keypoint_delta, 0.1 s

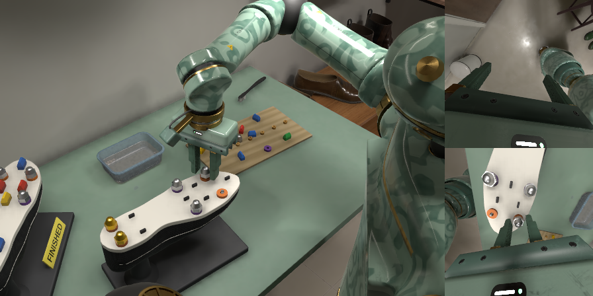R -21 600 628, 0 100 -1, -89 1 45, 30. L 42 487 -128, 0 100 0, 23 0 97, 110. Base. Camera 787, 1 66 75, 100 -2 0

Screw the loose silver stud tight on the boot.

R501500500505501525494500476 L500500500 B500500500
